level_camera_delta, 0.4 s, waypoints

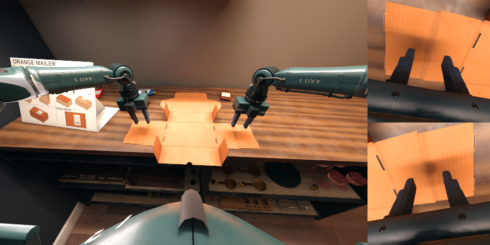R 241 370 399, -10 99 1, 99 10 -5, 44. L -185 369 422, 12 99 0, 99 -12 -5, 44. Base. Head 3 42. Camera 1330, 0 67 74, 100 0 0

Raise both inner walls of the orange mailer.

R563521487500500500500 L437521495500500500500 B500500500 E500499
